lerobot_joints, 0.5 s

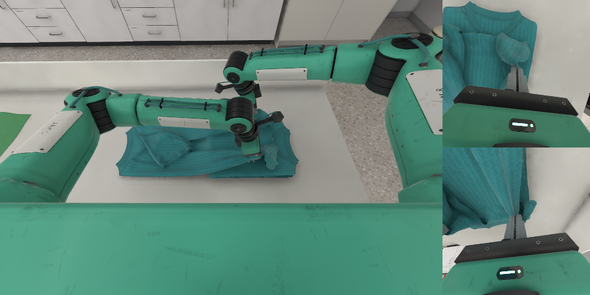R joints 86 20 -107 87 79 -93 -21, 606 -129 934, 0 -39 -92, 100 0 0, 2. L joints 68 14 -91 109 65 -69 6, 426 -125 931, 0 -38 -92, -100 -1 0, 2. Torso joints 716. Base. Head 0 60. Camera 123 0 1490, 49 0 -87, 0 -100 0
{"right_j1.pos": 86.2, "right_j2.pos": 19.7, "right_j3.pos": -106.8, "right_j4.pos": 86.9, "right_j5.pos": 78.6, "right_j6.pos": -93.2, "right_j7.pos": -20.9, "right_grip.pos": 2, "left_j1.pos": 67.6, "left_j2.pos": 13.7, "left_j3.pos": -90.9, "left_j4.pos": 108.6, "left_j5.pos": 65.1, "left_j6.pos": -68.6, "left_j7.pos": 5.7, "left_grip.pos": 2, "t1.pos": 716.1, "forward.pos": 0.0, "left.pos": 0.0, "turn_left.pos": 0.0, "pan.pos": 0.0, "tilt.pos": 60.1}

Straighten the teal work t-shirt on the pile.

{"right_j1.pos": 82.1, "right_j2.pos": 25.0, "right_j3.pos": -104.8, "right_j4.pos": 88.4, "right_j5.pos": 77.4, "right_j6.pos": -83.9, "right_j7.pos": -23.7, "right_grip.pos": 0, "left_j1.pos": 67.9, "left_j2.pos": 7.6, "left_j3.pos": -94.7, "left_j4.pos": 101.5, "left_j5.pos": 65.6, "left_j6.pos": -74.2, "left_j7.pos": 6.1, "left_grip.pos": 0, "t1.pos": 715.7, "forward.pos": 0.0, "left.pos": 0.1, "turn_left.pos": 0.0, "pan.pos": 0.0, "tilt.pos": 59.9}
